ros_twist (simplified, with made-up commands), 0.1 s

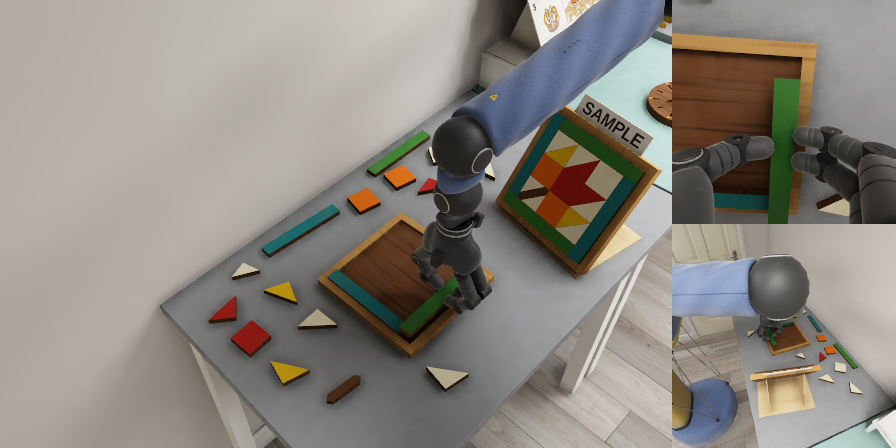R 625 -140 42, -1 1 -100, -100 -2 1, 19, tips 0 -22 159, 15 19 160, -15 19 160. Base. Camera 203 461 1045, 52 -43 -74, -68 -73 -6

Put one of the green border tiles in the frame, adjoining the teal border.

twist: {linear: {x: 0.005, y: -0.001, z: 0.005}, angular: {x: -0.06, y: -0.02, z: 0.02}}
gripper: {position: 0.004}
thumb: {thumb_x: 0.000, thumb_y: 0.000, thumb_z: 0.000}
index: {index_x: 0.000, index_y: 0.000, index_z: 0.000}
middle: {middle_x: 0.000, middle_y: 0.000, middle_z: 0.000}
cmd_vel: {linear: {x: 0.000, y: 0.000}, angular: {z: 0.00}}
